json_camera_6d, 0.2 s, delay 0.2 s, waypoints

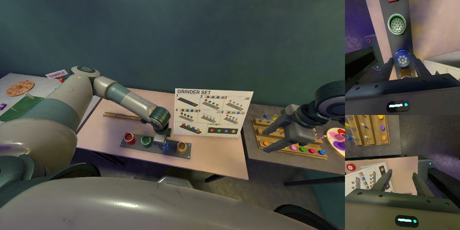R 403 110 490, 0 57 82, -38 76 -53, 74. L -51 159 670, 0 57 82, 18 -81 56, 64. Base. Head 10 55. Camera 1518, 0 -57 -82
{"right": {"position": [0.403, 0.110, 0.490], "rotation": [0.926, 0.309, -0.216, -0.378, 0.758, -0.531], "gripper": 0.074}, "left": {"position": [-0.051, 0.159, 0.670], "rotation": [-0.983, -0.152, 0.104, 0.184, -0.805, 0.564], "gripper": 0.064}, "base": [0.000, 0.000, 0.000], "head": [0.175, 0.959]}

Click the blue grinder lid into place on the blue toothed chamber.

{"right": {"position": [0.402, 0.110, 0.490], "rotation": [0.926, 0.309, -0.217, -0.378, 0.756, -0.534], "gripper": 0.074}, "left": {"position": [-0.052, 0.160, 0.671], "rotation": [-0.982, -0.152, 0.111, 0.188, -0.804, 0.564], "gripper": 0.022}, "base": [0.000, -0.001, 0.000], "head": [0.175, 0.959]}
